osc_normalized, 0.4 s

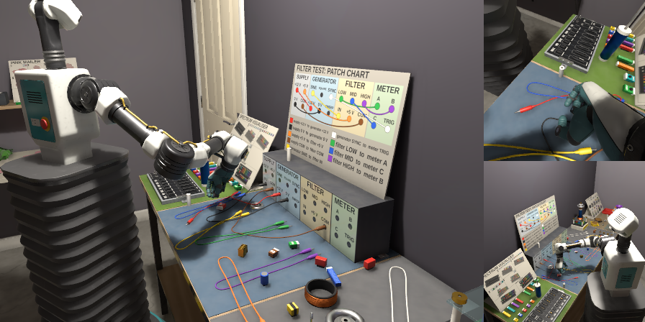R 273 -392 65, -47 -3 -88, 48 83 -28, 10, tips 17 29 106, 18 65 108, 7 43 74, -10 40 66, -21 39 60. Base. Camera -728 -1186 637, 80 52 -32, 53 -84 -3

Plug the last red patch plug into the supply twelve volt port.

[-0.200, 0.135, -0.044, 0.227, -0.119, 0.635, 0.78, 0.000, 0.000, 0.000, 0.000, 0.000, 0.000, 0.000, 0.000, 0.000, 0.000, 0.000, 0.000, 0.000, 0.000, 0.000, 0.000, 0.000, 0.000]
